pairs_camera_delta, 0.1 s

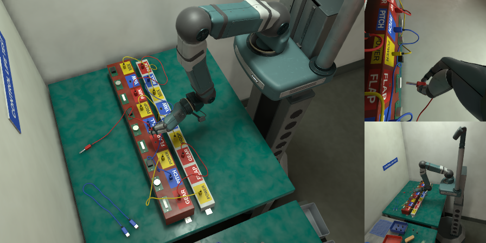R -108 31 1264, -82 33 47, -29 47 -83, 3, tips 15 34 124, 16 59 125, 7 44 64. Base. Camera 1226, 0 -55 -83

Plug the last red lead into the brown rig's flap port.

position x=+10 y=+14 z=+15 rotation rx=+4.0 ry=-6.4 rz=+1.2 grip=-3 thumb thumb_x=-1 thumb_y=+6 thumb_z=-2 index index_x=+1 index_y=-7 index_z=-2 middle middle_x=+0 middle_y=+0 middle_z=+0 | base forward=+0 left=+0 turn_left=+0.0
